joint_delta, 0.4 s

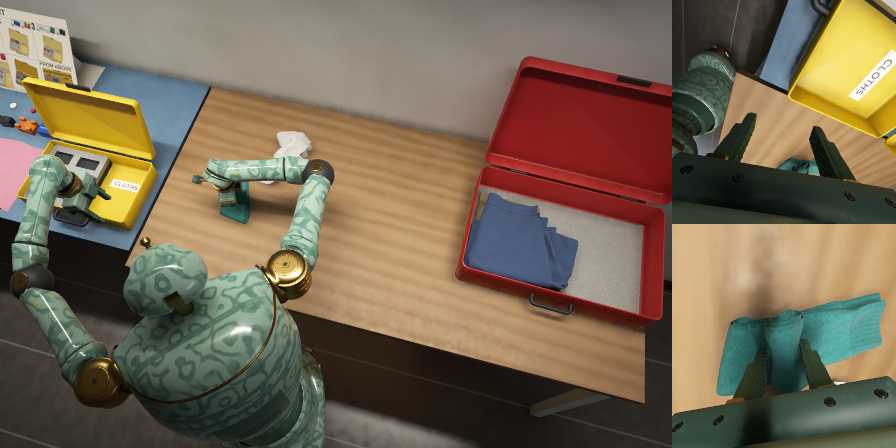R joints 98 50 -90 107 -138 102 -38, 547 -248 28, 15 -7 -99, 89 -42 16, 38. L joints 110 15 -79 53 145 -125 -41, 635 102 170, -15 -22 -96, 82 -57 0, 66. Torso joints 191. Base. Camera -325 -123 1457, 38 -22 -90, -54 -84 -2

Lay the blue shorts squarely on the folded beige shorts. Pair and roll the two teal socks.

R498502500503498497503490 L500500500499500500500500
